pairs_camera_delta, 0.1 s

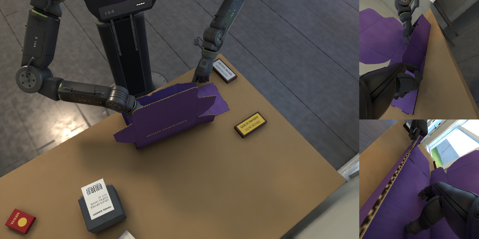R -115 20 1147, 3 65 76, 99 -11 5, 70, tips 13 -2 104, 18 81 106, 3 81 105, -11 81 102, -23 80 90. L 90 -162 1253, 5 62 79, 47 -71 53, 0, tips 27 -66 80, 25 -92 102, 4 -34 53, -9 -31 49, -19 -32 45. Base. Camera 1038, 1 -47 -88

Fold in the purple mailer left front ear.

R: position x=-1 y=+5 z=+9 rotation rx=+0.1 ry=-0.9 rz=+0.5 grip=+1 thumb thumb_x=+1 thumb_y=+1 thumb_z=+0 index index_x=+3 index_y=+4 index_z=-2 ring ring_x=+0 ring_y=-1 ring_z=+0 little little_x=+0 little_y=+2 little_z=-1 | L: position x=+3 y=+23 z=-13 rotation rx=+0.3 ry=-1.1 rz=+3.4 grip=+1 thumb thumb_x=+1 thumb_y=+0 thumb_z=+0 index index_x=+0 index_y=+0 index_z=+0 middle middle_x=+0 middle_y=+0 middle_z=+0 ring ring_x=+0 ring_y=+0 ring_z=+0 little little_x=+0 little_y=+0 little_z=+0 | base forward=+0 left=+0 turn_left=+0.0
